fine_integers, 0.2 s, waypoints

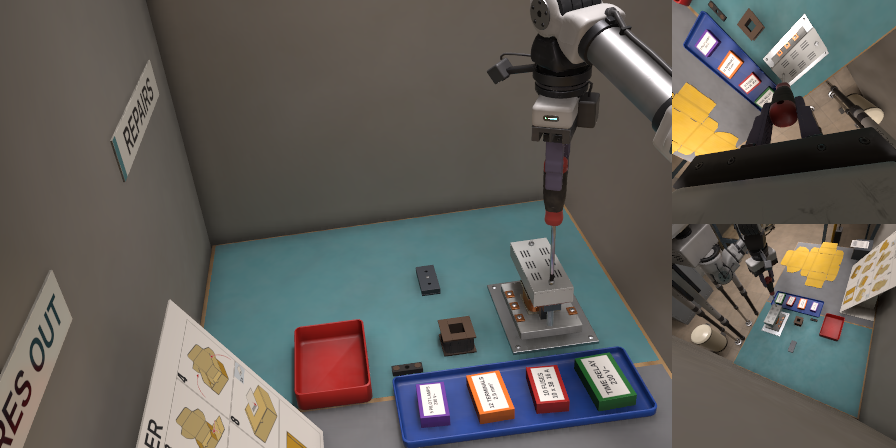R 563 -28 284, 1 -1 -100, -48 -88 0, 31. Base. Camera 846 821 785, 2 -85 -53, -99 6 -13
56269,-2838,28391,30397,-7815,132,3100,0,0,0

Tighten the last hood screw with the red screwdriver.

56367,-2868,28491,30323,-7859,95,2181,-7,-8,1
